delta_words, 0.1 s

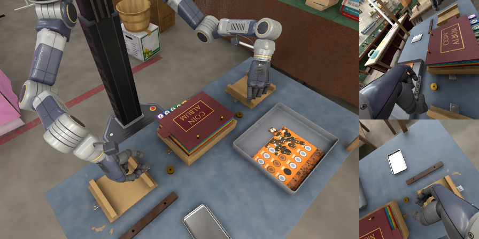R -129 596 314, 56 59 58, -1 70 -71, 19, tips 15 30 124, 23 63 125, 6 64 125, -10 40 66, -22 39 60. L 250 619 601, 0 100 0, 23 0 97, 23, tips 17 -20 106, 16 -74 107, 6 -43 74, -10 -40 66, -22 -39 60. Base. Camera 727, -2 79 62, 100 2 0

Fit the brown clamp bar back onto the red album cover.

R left 1 up 3 near 7 tipnear 2 ccw 2 tipleft 1 open 1t500500500i500500500m500500500r500500499l500500500 L right 0 tipaway 0 close 1t500500500i500500500m500500501r500500500l501500500
